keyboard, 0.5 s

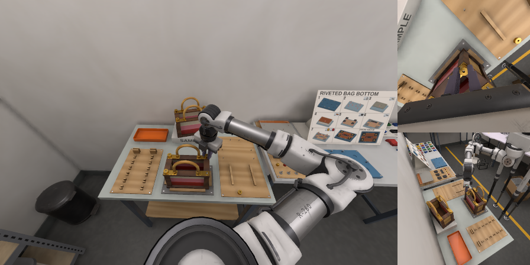R 38 518 384, 0 100 0, 80 0 -60, 18. Base. Camera 664, 0 70 72, 100 0 0

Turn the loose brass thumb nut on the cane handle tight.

> f1 e53 z10
